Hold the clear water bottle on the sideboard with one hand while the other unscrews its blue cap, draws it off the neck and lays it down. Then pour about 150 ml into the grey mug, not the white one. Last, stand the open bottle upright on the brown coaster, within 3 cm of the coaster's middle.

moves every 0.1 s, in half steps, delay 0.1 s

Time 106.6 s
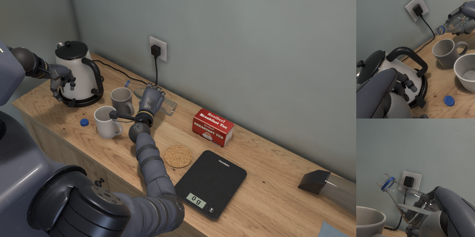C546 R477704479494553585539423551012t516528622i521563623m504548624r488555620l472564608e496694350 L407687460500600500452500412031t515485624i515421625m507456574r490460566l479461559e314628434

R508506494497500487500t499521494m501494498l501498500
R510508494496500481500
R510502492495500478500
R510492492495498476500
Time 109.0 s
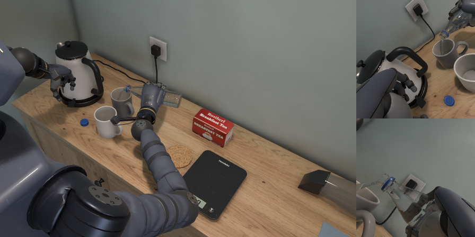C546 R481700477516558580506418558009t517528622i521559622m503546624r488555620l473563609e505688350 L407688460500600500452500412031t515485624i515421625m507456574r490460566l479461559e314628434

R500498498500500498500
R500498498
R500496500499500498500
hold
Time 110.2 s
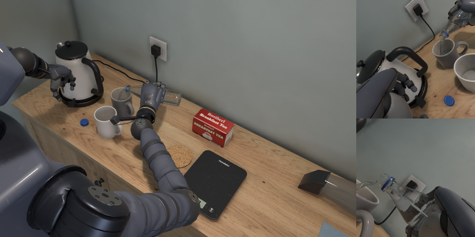C546 R481699477519557580503419558009t517528622i521559622m503547624r488555620l473563609e506688351 L407688460500600500452500412031t515485624i515421625m507456574r490460566l479461559e314628434

R500498498499500498500
R500498500499500498500
R500496500
hold
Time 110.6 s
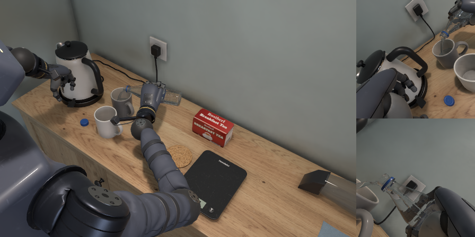C546 R481699477519557580502419558009t517528622i521559622m503547624r488555620l473563609e506687351 L407688460500600500452500412031t515485624i515421625m507456574r490460566l479461559e314628434

R500500498500500502500
R500506498501500506500
R499514498504500517500
R496520499506500528500
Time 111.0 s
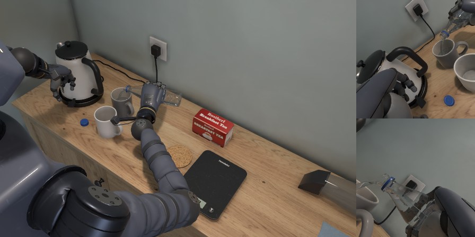C546 R481700476516557581507418557009t517529622i521560622m503547624r488555620l473563609e505689350 L407688460500600500452500412031t515485624i515421625m507456574r490460566l479461559e314628434

R496520501505500532500e481516493
R494514501507500532500e481514495
R492506500506500534500e481514495
R492500500506500534500e481512495
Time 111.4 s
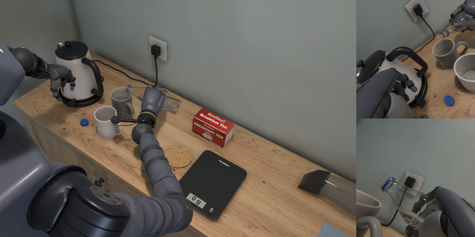C546 R479704477501556583527420553009t517529622i521559622m503547624r488555620l473563609e500693348 L407688460500600500452500412031t515485624i515421625m507456574r490460566l479461559e314628434

R496488501507500532500e488508497
R500478500507500532500
R502472499507500532500
R502474499505500532500
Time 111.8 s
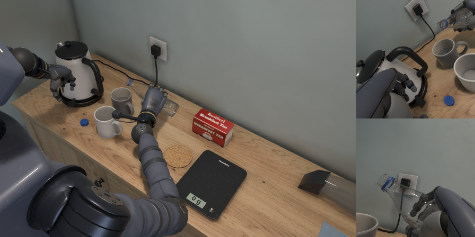C546 R479701477489550586545425549009t517529622i521559622m503547624r488555620l473563609e498694348 L407688460500600500452500412031t515485624i515421625m507456574r490460566l479461559e314628434

R500480498504500526500
R500488500502500517500
R500494500
R500496500500500502500
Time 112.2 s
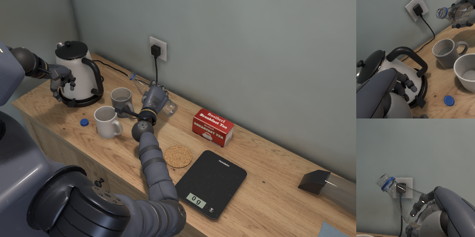C546 R478697477481545587557433548009t517529622i521559622m503547624r488555620l473563609e497695347 L407688460500600500452500412031t515485624i515421625m507456574r490460566l479461559e314628434

hold
hold
hold
hold
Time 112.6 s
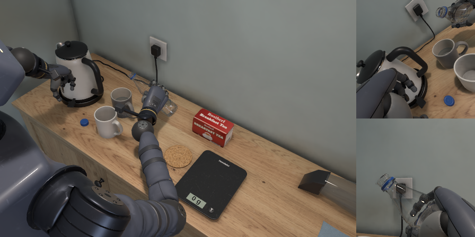C546 R478697477481545587557433547009t517529622i521559622m503547624r488555620l473563609e497695347 L407688460500600500452500412031t515485624i515421625m507456574r490460566l479461559e314628434

hold
hold
hold
hold
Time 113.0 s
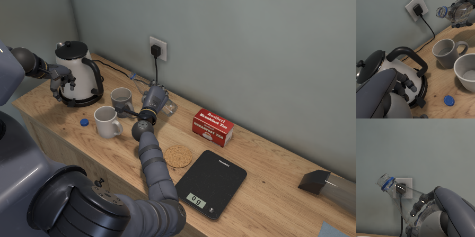C546 R478697477481545587557433547009t517529622i521559622m503547624r488555620l473563609e497695347 L407688460500600500452500412031t515485624i515421625m507456574r490460566l479461559e314628434

hold
hold
hold
hold
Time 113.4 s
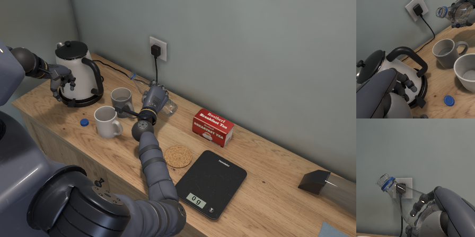C546 R478697477481545587557433547009t517529622i521559622m503547624r488555620l473563609e497695347 L407688460500600500452500412031t515485624i515421625m507456574r490460566l479461559e314628434

hold
hold
hold
R500496498501500504500
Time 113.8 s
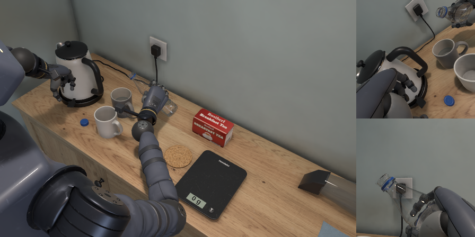C546 R478697477481545587557433547009t517529622i521559622m503547624r488555620l473563609e497695347 L407688460500600500452500412031t515485624i515421625m507456574r490460566l479461559e314628434

R500492498502500509500
R501488496502502517500
R505486489505502524500
R514486468506504526500
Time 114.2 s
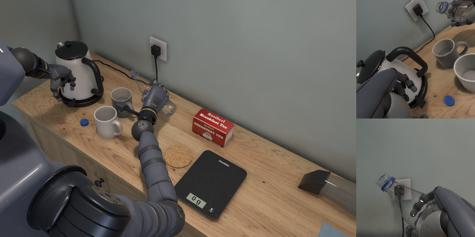C546 R479694476476540588566440545009t517529622i521559622m503547624r488555620l473563609e496696346 L407688460500600500452500412031t515485624i515421625m507456574r490460566l479461559e314628434

R527488447508506529500
R537488431509508531500
R541490421511510533500
R542494420511510533500
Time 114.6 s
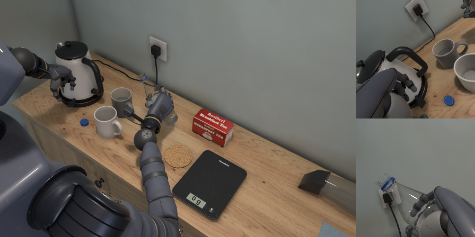C546 R486692462473528592581454537009t517529622i521559622m503547624r488555620l473563609e497701332 L407688460500600500452500412031t515485624i515421625m507456574r490460566l479461559e314628434

R542498420511510533500
R542502420511510533500
R542502420511510533500
R541504421511510533500
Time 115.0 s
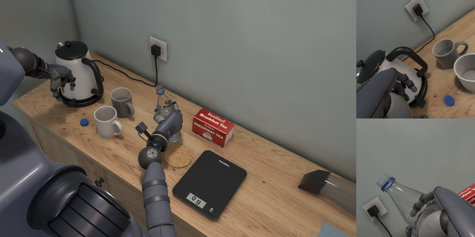C546 R495691445475514596592474528009t516529622i521559622m503547624r488555620l473563609e494705314 L407688460500600500452500412031t515485624i515421625m507456574r490460566l479461559e314628434

R541508423509510531500
R534514436507508522500
R524518452505506515500
R512520474
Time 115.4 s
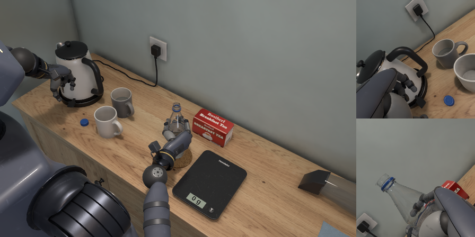C546 R503694431479504598597490521009t516529622i521559622m503547624r488555620l473563609e490706301 L407687460500600500452500412031t515485624i515421625m507456574r490460566l479461559e314628434

R504516491
R500510498500500500500
hold
R500502500
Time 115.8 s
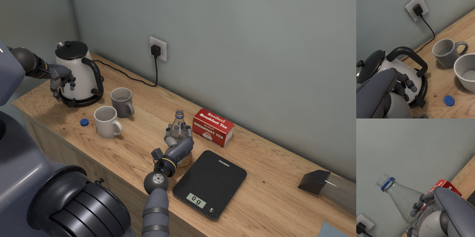C546 R503696430479503598597491521009t516529622i521559622m503547624r488555620l473563609e489706299 L407688460500600500452500412031t515485624i515421625m507456574r490460566l479461559e314628434

hold
hold
R499500496504500499500t502526492i499491498m502492496
R498500491509500498500t502523494i499492499m502493497
